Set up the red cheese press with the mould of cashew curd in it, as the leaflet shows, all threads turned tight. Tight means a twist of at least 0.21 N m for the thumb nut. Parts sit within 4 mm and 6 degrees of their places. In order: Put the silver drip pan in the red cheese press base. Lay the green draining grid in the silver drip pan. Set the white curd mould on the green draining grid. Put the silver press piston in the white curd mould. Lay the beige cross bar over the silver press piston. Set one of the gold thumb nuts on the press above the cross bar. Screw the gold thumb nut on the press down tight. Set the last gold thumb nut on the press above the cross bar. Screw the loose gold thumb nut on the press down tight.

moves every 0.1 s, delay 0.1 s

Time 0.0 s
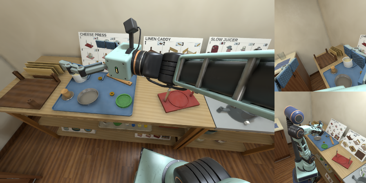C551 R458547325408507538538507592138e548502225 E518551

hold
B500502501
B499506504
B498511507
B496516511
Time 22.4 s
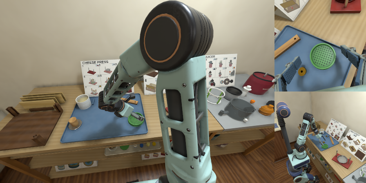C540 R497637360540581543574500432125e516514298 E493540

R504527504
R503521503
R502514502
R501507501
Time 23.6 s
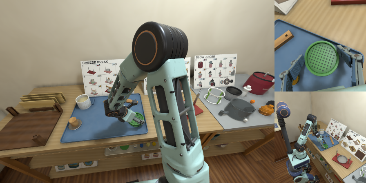C540 R500650362540581543574500433105e513521308 E493540

hold
hold
hold
R499488500
R500474501
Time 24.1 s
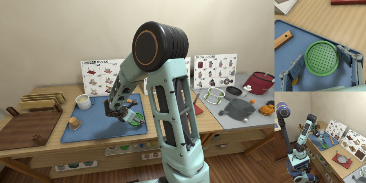C540 R500650362540581543574500433105e513521308 E493540

R502461504
R505455510500499500500
R513461521
R522471532500499499500
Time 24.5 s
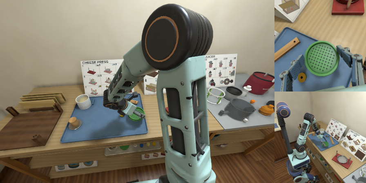C540 R501635364539581543574500433105e519513297 E493540

R531480537500498499500
R537485536501497500500
R541489532501495500500
R543490530501494500500
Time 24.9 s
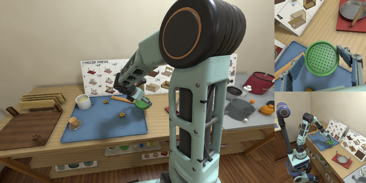C540 R513625379538581544576499435105e525511294 E493540

R546490527501493500500
R547491525501490500500
R549492522501488500500
R550493518501486500500
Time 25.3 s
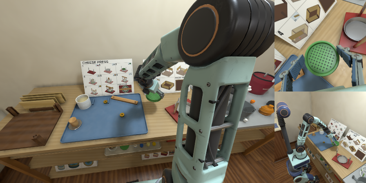C540 R533621391532581548583500445105e533510293 E493540

R549495514501484500500
R547497511500483500500
R543498507500483499500
R538500504501485499500
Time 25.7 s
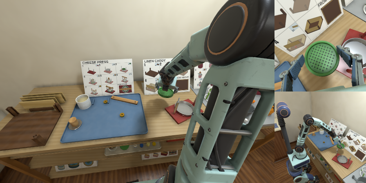C540 R554619398520582554594500466105e543510290 E493540

R535502500501485500500
R534504498500485500500
R534506495501484500500
R532510491501483500500e569528477
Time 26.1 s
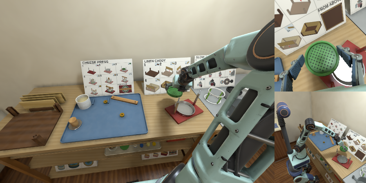C540 R569620398507582558599500488105e562514286 E493540

R532513487501482500500e573538472
R528516483501482500500e566544470
R522519480501482500500
R515522478500482500500
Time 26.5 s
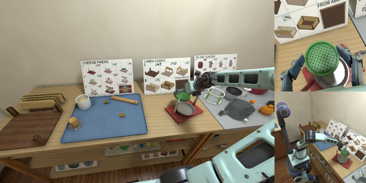C540 R582627393491581558599500516105e592529275 E493540

R510522479500483500500
R505519483500487500500
R502513487500491500500
R500507493
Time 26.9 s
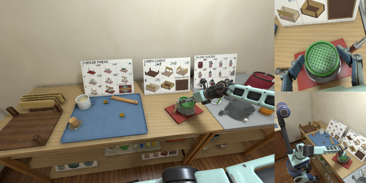C540 R587635385477581554592500540105e608547265 E493540

hold
hold
hold
R499508499499500499500
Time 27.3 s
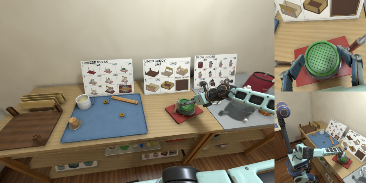C540 R587637383475581553590500543105e610550264 E493540

R498515499498499498500
R498516499498500498500
R499513499
R500511499
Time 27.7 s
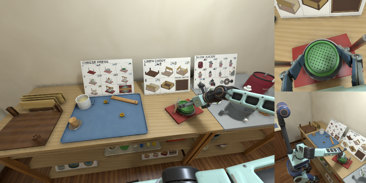C540 R587642382476583551590499543105e610550266 E493540

R500510500
R500506500
hold
hold
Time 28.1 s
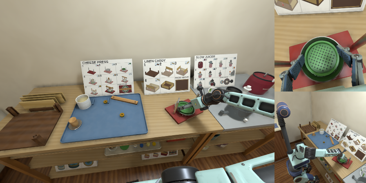C540 R587646382477583551590499543105e610551268 E493540

R500500500500500500510
R500500500500500500508
hold
hold
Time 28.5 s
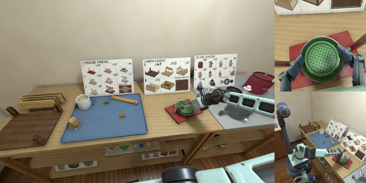C540 R587646382477583551590499543111e610551268 E493540

hold
hold
R502486498
R504471494
R506460486
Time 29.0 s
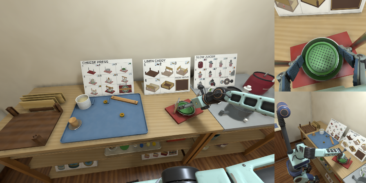C540 R587642382477583551590499543113e610550267 E493540

R507455479500501500500e489482469
R504450477500502500500e483476468
R495450479499503500500
R478458488497503499500
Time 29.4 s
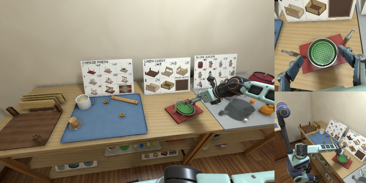C540 R589622373479583552591498540113e605541254 E493540

R462467497496504499500e477474500
R451479505496505499500e476474511
R448488509496506499500e470471520
R445495511496506499500e473475525
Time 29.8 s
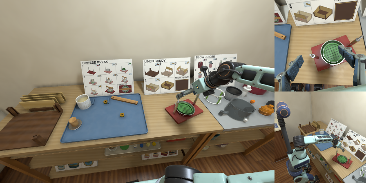C540 R572609372484586548594498534113e593529253 E493540

R444499511497506499500
R445501511497505500500
R444502510496505500500e468483529
R445503509497505500500e471488528
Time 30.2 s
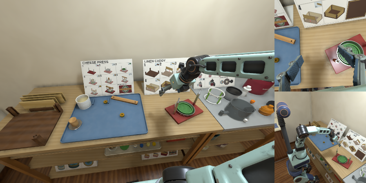C540 R548609376491589545597498525113e579517264 E493540

R445504508498503500500e469488526
R445504507499502500500e466489524
R445504506e467491522
R445505505501500501500
